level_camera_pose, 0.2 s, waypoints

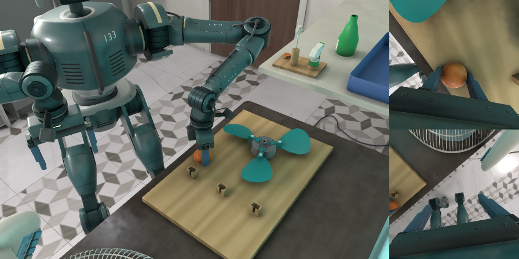R -321 558 589, 0 100 0, -91 0 -42, 110. L -3 749 774, 0 100 -1, 16 -1 -99, 58. Base. Camera 779, -3 64 77, 100 4 0
R420640397500600500409500458110 L499687444500600499516499401058 B500500500

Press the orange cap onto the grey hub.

L499687444500600499516499401045
